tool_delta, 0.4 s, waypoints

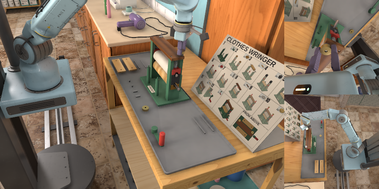R 151 392 835, 0 100 0, -49 0 -87, 27. Base. Camera 644, 0 58 81, 100 -1 0

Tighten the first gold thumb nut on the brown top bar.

R491496500500500587490 B500500500
